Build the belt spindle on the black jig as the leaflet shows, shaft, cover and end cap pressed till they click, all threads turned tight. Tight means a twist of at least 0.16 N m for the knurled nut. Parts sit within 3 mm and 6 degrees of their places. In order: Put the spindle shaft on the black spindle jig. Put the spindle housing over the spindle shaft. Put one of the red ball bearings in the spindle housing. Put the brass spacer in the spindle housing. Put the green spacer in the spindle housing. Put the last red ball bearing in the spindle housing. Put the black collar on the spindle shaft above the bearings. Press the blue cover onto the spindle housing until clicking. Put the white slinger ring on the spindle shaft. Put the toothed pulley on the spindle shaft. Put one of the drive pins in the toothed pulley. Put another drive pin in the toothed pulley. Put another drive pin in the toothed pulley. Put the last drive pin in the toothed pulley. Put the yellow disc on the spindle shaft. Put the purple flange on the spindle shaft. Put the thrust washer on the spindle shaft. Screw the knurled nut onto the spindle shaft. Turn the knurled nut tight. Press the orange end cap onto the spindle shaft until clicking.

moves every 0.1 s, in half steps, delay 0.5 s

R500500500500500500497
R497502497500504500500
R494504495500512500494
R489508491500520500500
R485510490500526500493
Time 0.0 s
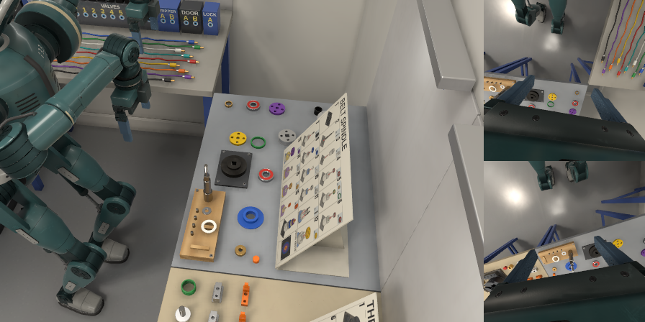C549 R441704458501600501522499597110e401661395 L438694532500600500522500598110e399645596

R482512487500532500500
R481512486500534500493
R479514484500536500500
R479514484500536500493
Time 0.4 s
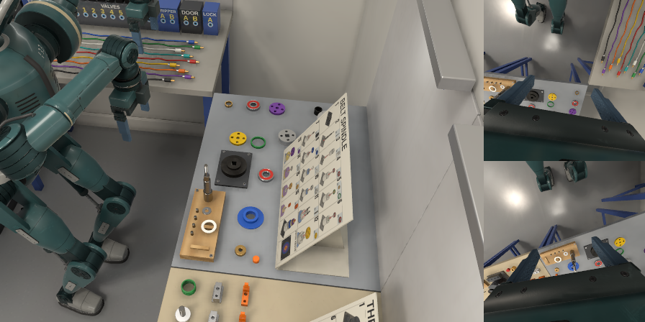C549 R440705458501600501528499596101e401661394 L438694532500600500522500598110e399645596

R480514483500536500500
R480514483499536502494e482494484
R479514484499536502500e482492484
R481512486500536500493e482496484
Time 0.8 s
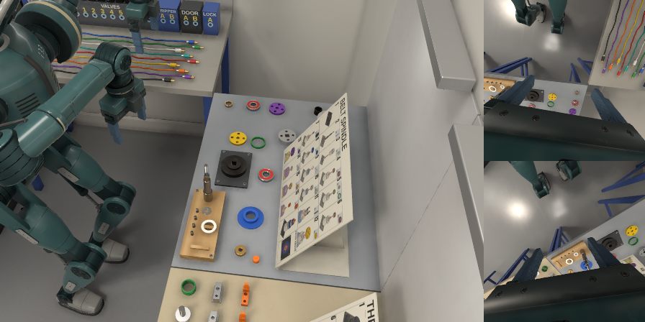C549 R436707455501600500550499587087e398661390 L438694532500600500522501598110e399645596

R481514486500536500500e483498483
R479514484500536500493
R479514484500536500500
R479514484500536500493
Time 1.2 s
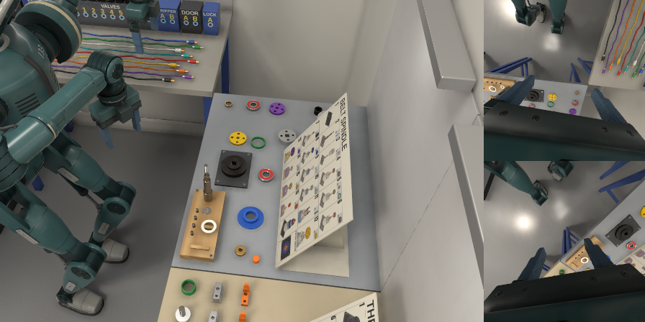C549 R432710451500600500571500570074e394661386 L438694532500600500522501598110e399646596

R481514486500536500500
R479514484500536500493
R479514484500536500500
R482512484500536500494e479496487
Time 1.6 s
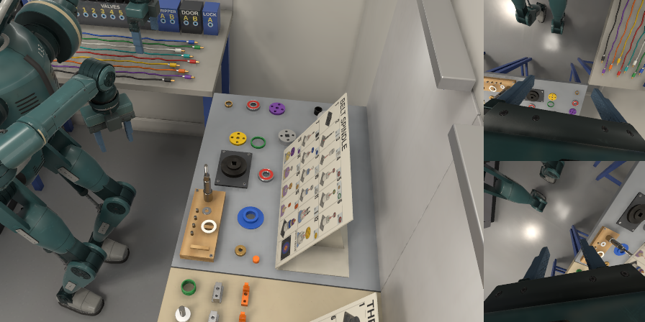C549 R428713448501600500588500548060e391660383 L438694532500600500522501598110e399645596

R482514484500534500500e479496487
R479514484500534500494e481500486
R481512486500534500500e482500487
R484510488502530501500
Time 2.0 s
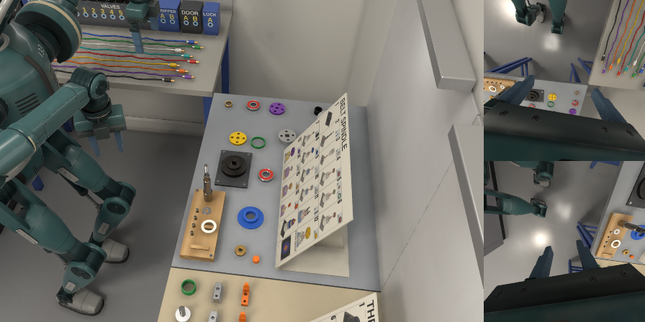C549 R423716445501600500597499523046e387660379 L438694532500600500522501598110e399645596

R487510491500524503500
R489508491499520502500
R494504495500512500500
R497502497500504500497
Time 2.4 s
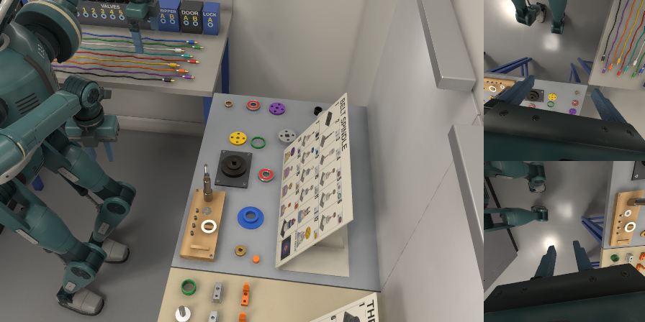C549 R419719441501600500600499496033e382660376 L438694532500600500522501598110e399645596

hold
hold
hold
hold
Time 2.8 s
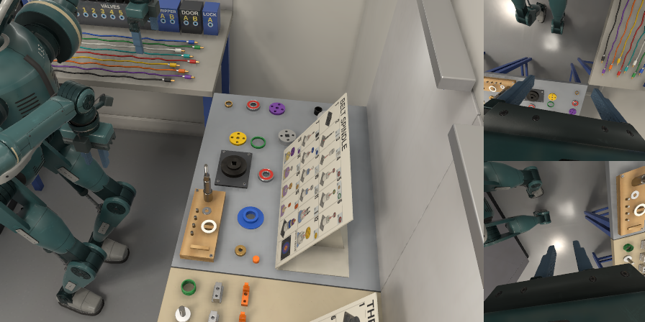C549 R416721439500600500598500479033e380660374 L438694532500600500522501598110e399645596

hold
L503500500
L509500502498502496500
L517502502498504490500
L526502504496506483500
L534502506497508479500e486502509
L542500507495510475500e482502511
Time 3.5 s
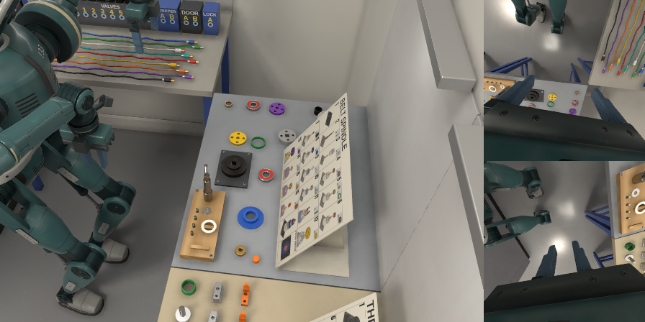C549 R416721439500600500598500478030e379661373 L438694532500600500522501598110e399645596

L549496508495512469500e483506514
L557492510496516465500e483512520
L562486511497520460500e483514520
L566480510500524455500e480514523
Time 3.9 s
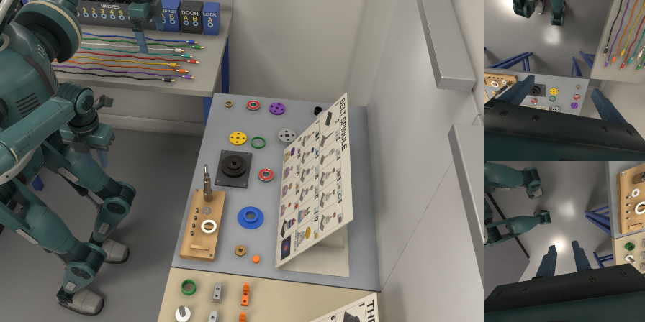C549 R416721439500600500598500478030e379661373 L442695532509600497525501597110e399646597

L566472510501526450500e477516523
L567464508503530447500e476520524
L564456506507532443500e478524526
L558446503511536438500e476528527
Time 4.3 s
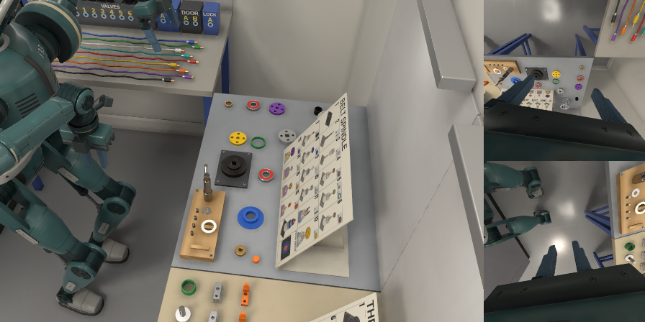C549 R416721439500600500598500478030e379661373 L454694535531595492535496594110e396648600

L549436498514538435500e476530527
L539428494517538432500e476534527
L528422490519538429500e479538527
L513418488521538428500e479542527
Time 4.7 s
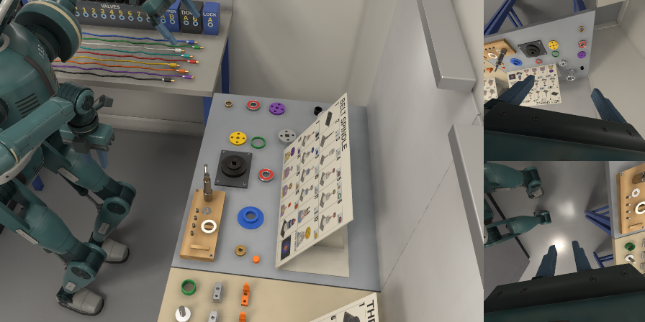C549 R416722439500600500598500478030e379661373 L468687536561577484549479585110e391651605

L499416486521538428500e480546525
L485418484519536426500e483552525
L475422483518536428500e487556524
L463430484518536431500e493560520
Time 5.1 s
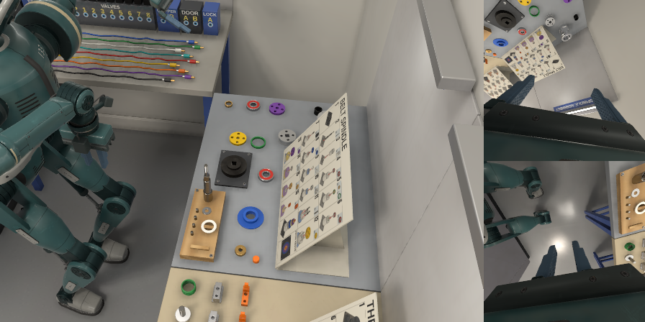C549 R416721439500600500598500478030e379661373 L478673536585543470551445565110e386657610

L455446482518536434500e498560517
L444466475520536435500
L438488467523538440500
L435510459530540444500e524556503
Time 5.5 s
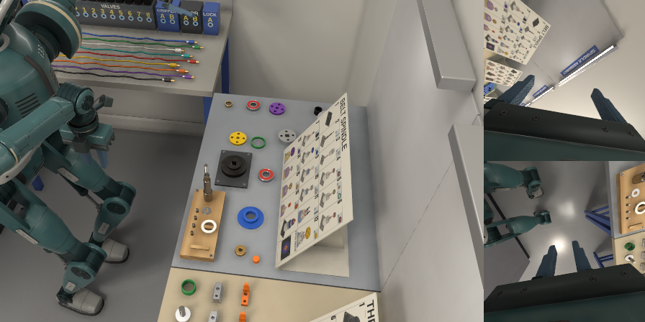C549 R416721439500600500598500478030e379661373 L477655533586502449527414543110e382667616

L434532453536540446500e531552501
L436556449541540450500e536548495
L438574449546540453500e539542492
Re500500500 L443592450549540456500e543532487
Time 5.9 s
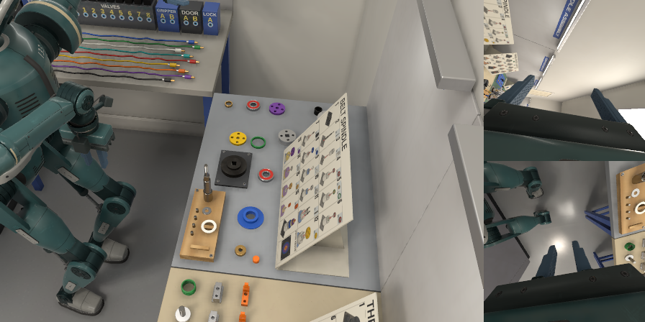C549 R416721439500600500598500478030e379661373 L467645528563474427491404527110e381680620

L453602456552538458500e546524487
L456616462560538459500e550520482
L470618474561534463500e547510483
L481616489561530466500e547502480
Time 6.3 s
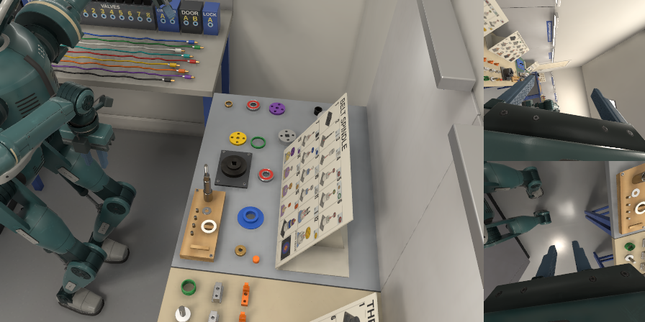C549 R416722439500600500598500478030e379661373 L453654518527479406459409508110e387691620

L492610501560526468500e542498479
L504602511559522472500e542492479
L511592520558518473500e539488476
L518580529556516475500e538488478
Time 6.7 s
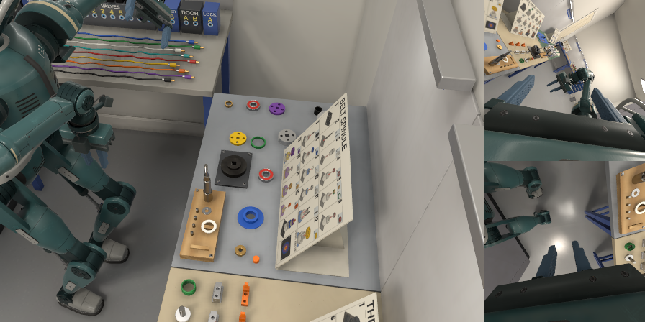C549 R416721439500600500598500478030e379661373 L443676509499514401433427490110e397696616

L524566534554512478500e534484479
Re499498502 L528552538551508478500e528480480
L527540539547506480500e523480483
L525530538541504483500e520480483
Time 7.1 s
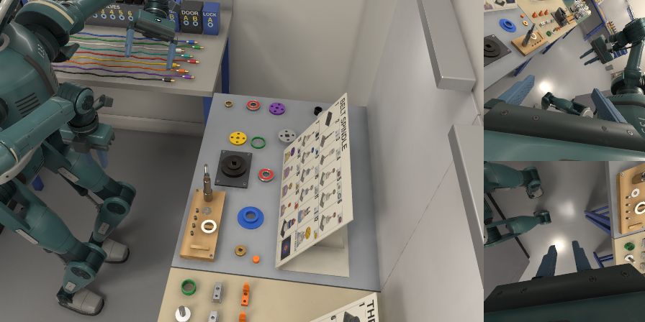C549 R416722439500600500598500478030e379661373 L442699509490557418415452477110e406696612

L525520535533504486500e515486489
L523514531529502488500e513484488
L519510524524500491500
L514506517518500492500
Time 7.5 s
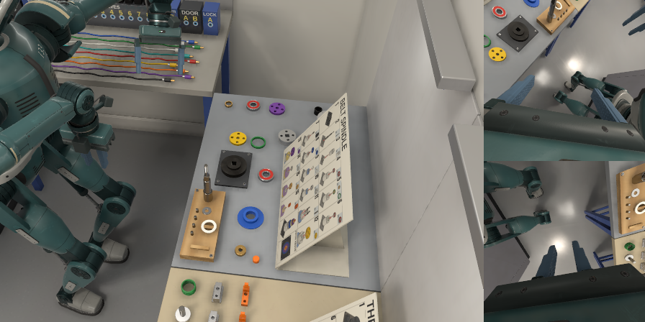C549 R416722439500600500598500478030e379660373 L447712517497585447407478471110e413693607

L508502512511500494500
L503502505505500497500
hold
L500500500
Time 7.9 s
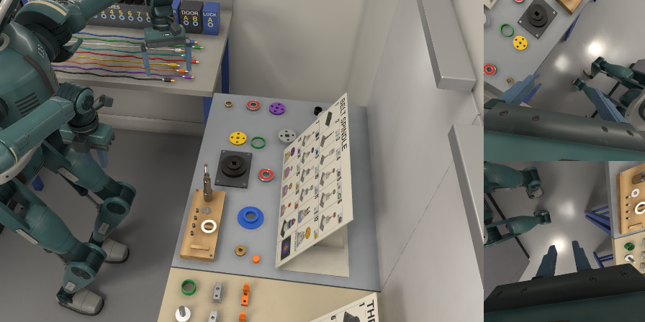C549 R416722439500600500598500478030e379660374 L452717524505595468405495469110e416689605

hold
hold
B503501501
B512502503
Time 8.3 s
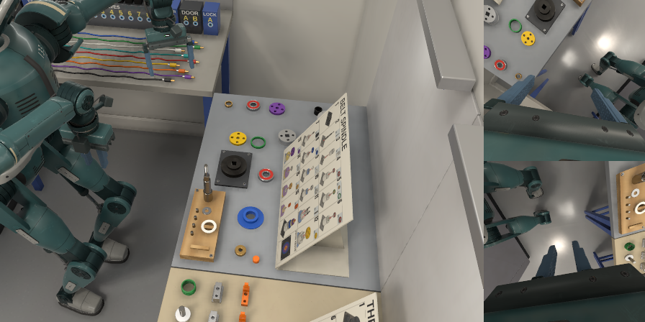C549 R416721439500600500598500478030e379660374 L454717526508597475405500469110e417688603

B525505505
R504502501500500500500 B537508508
B548510510
B555512512
R501500498 B561513513
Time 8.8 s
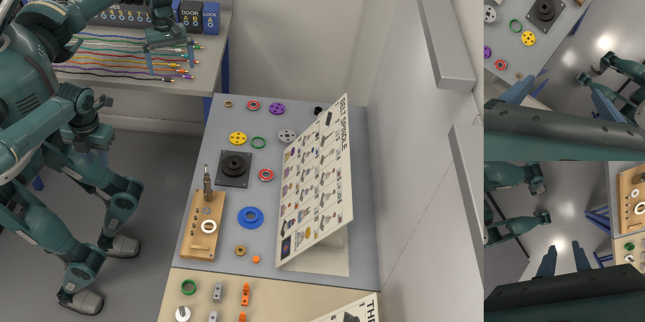C549 R417721439500600500598500479030e380660374 L454717526508597475405500469110e418688603

B563513514
B561513514
B557513513
B550511511
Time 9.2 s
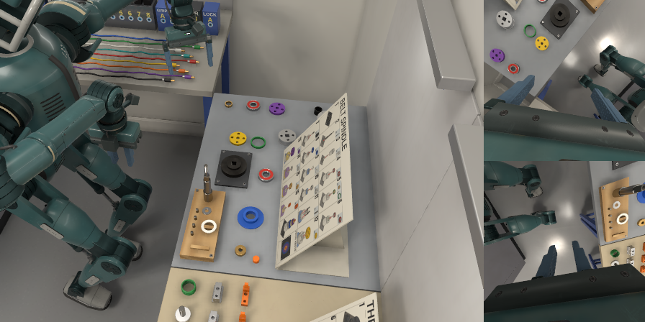C549 R435721441500600500598500481030e397660374 L471717529509597476406500467110e430688605

B541508509
B529506507
B517504504
hold
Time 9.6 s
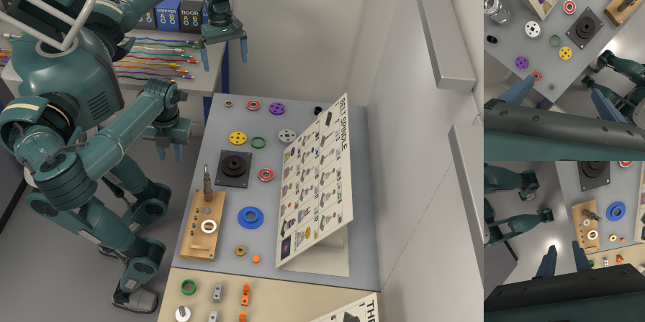C549 R465722445500600500599500485030e429660377 L497717534510597476407500463110e452688608

hold
hold
hold
hold
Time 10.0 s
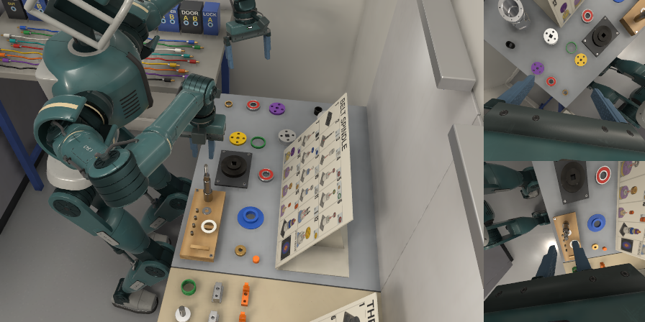C549 R483722448500600500599500488030e451660379 L512717538510597476408500461110e468688611

hold
hold
R500514500
R500532500
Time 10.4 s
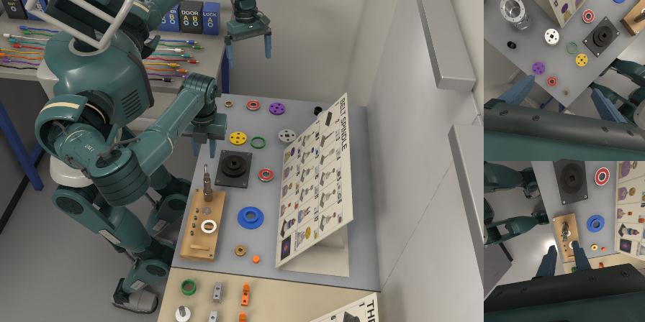C549 R483721448500600500599500488030e452660379 L512717538510597476408500460110e469688612

R500546500
R500552500
R500554500
R501554498
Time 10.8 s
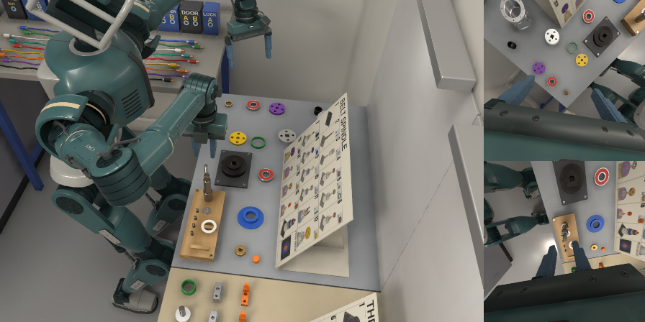C549 R483722448500600500599500488030e452660379 L512717538510597476408500460110e469688612

R501554498e513516503
R502550501
R502538501
R500526500
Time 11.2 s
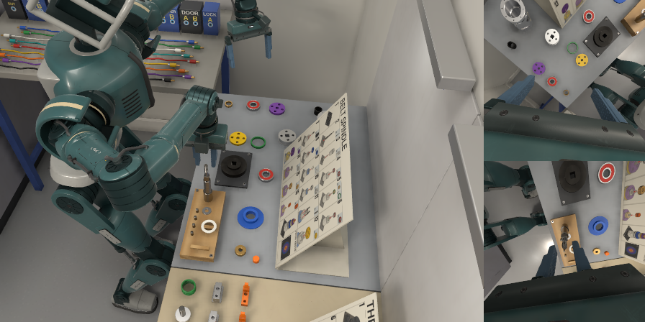C549 R483732448500600500599500488030e455664379 L512717538510597476408500460110e469688612

R500514500
hold
hold
R500498500500500500469
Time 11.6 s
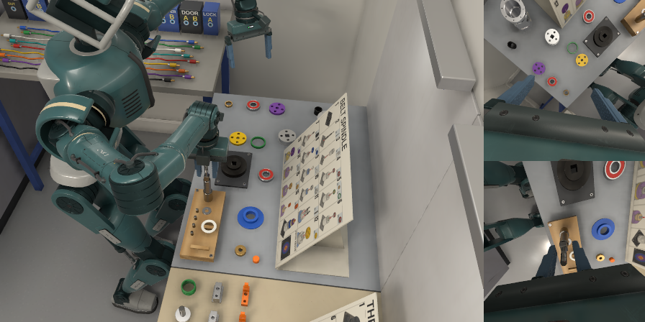C549 R484743448500600500599500488030e458668380 L512717538510597476408500460110e469688612

hold
hold
hold
hold
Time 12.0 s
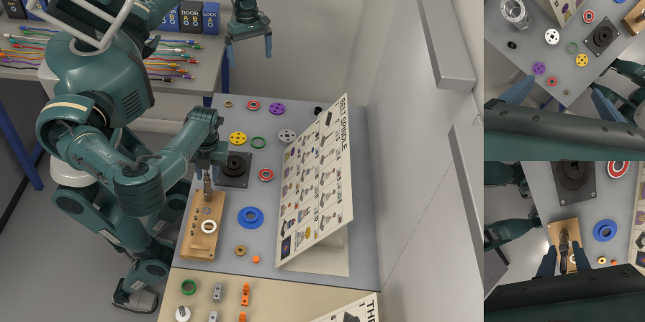C549 R484746448500600500599500488030e459670380 L512717538510597476408500460110e469688612

hold
hold
hold
R501484498 L519510493498500499500
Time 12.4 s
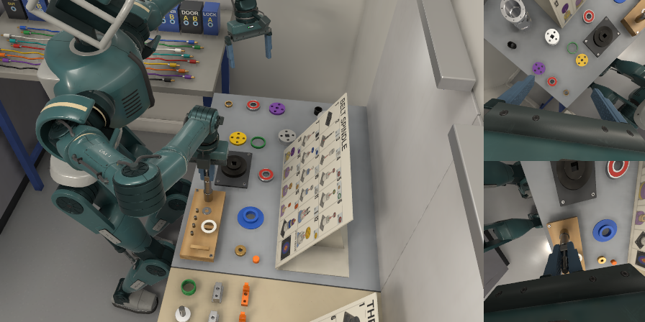C549 R484745448500600500599500488013e459670380 L512717538510597476408500460110e469688612

R502466501 L542520486496500499500
R511454518 L562530477494500498500
R520452538 L576538474491500495496
R534464561 L587544470490500496500
R545478579e555478574 L593546470490500496491
R551486584e555484583 L596548467490500494500
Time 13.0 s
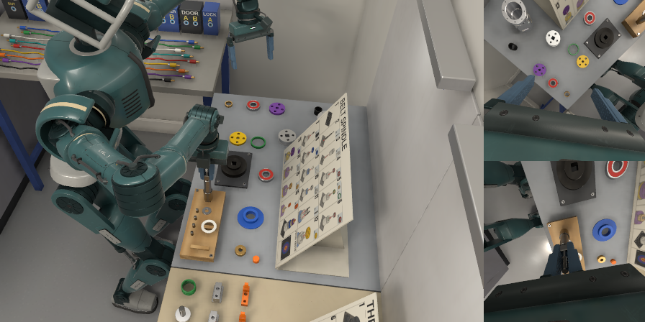C549 R484743448500600500599500488013e459669380 L515719537511596475408500460110e470688611

R554486581e549492580 L596548467490500494496
R546490572e539498571 L593546467490500494500
R538496560 L594546465490500494500
R522510535 L596548467490500494500
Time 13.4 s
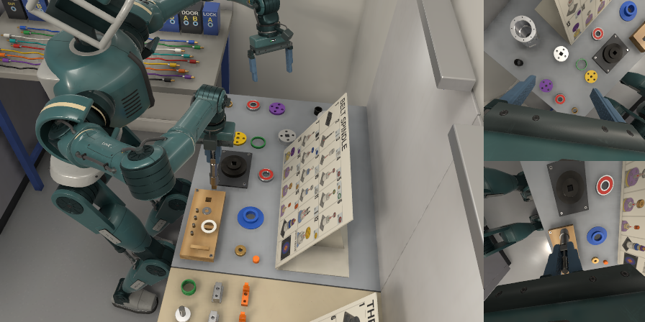C549 R489735458500600500599500488013e463665386 L532727531512594469408499461102e477692605

R508520512 L593544467490500494500
R500516500 L587542467490500494500
L575538472491500495497
L549536484
